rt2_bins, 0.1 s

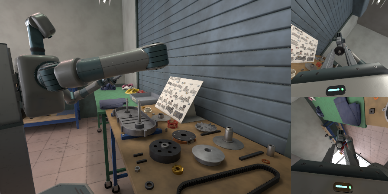R 570 -29 1148, -8 94 -34, -71 -30 -64, 38. L 565 22 1127, 8 -94 34, -70 19 69, 40. Base. Camera -85 -962 1188, 67 71 -21, 72 -69 -1

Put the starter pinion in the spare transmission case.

0 128 133 126 128 128 128 179 128 128 128 128 128 128 253 128 128 128
